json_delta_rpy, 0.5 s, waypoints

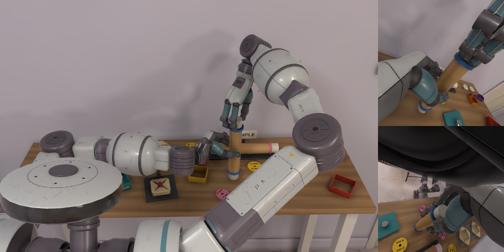R 656 -407 271, 1 1 -100, -77 64 0, 46, tips 21 24 153, 34 91 154, 9 91 154. L 656 -399 142, 17 -88 -45, -98 -18 -1, 36, tips 22 -29 153, 34 -85 154, 9 -86 154. Camera -388 -297 1015, 81 5 -59, 3 -100 -3

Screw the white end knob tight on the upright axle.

{"right": {"position": {"x": 0.9, "y": 0.2, "z": -0.6}, "rotation": {"roll": -0.1, "pitch": 0.1, "yaw": -0.1}, "grip": 0.30, "thumb": {"thumb_x": 0.0, "thumb_y": 4.0, "thumb_z": 0.0}, "index": {"index_x": 0.0, "index_y": -7.1, "index_z": 0.0}, "middle": {"middle_x": 0.0, "middle_y": -7.1, "middle_z": 0.0}}, "left": {"position": {"x": 0.5, "y": -0.4, "z": -3.4}, "rotation": {"roll": 0.1, "pitch": 0.1, "yaw": 0.0}, "grip": 0.18, "thumb": {"thumb_x": 1.0, "thumb_y": -37.2, "thumb_z": -12.0}, "index": {"index_x": -2.0, "index_y": 18.7, "index_z": -5.0}, "middle": {"middle_x": -0.3, "middle_y": 18.1, "middle_z": -6.1}}}
